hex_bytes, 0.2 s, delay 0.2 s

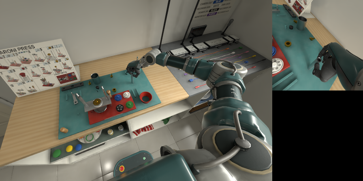R -29 549 502, -15 98 -10, -77 -5 63, 4, tips 17 33 106, 18 60 108, 7 43 66, -9 40 59, -21 40 53. Base. Camera 642, 0 83 56, 100 0 0

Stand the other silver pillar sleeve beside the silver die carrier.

8358076F5800800800FFF8008008008008008008008008008008008007FB80E7EC800800800
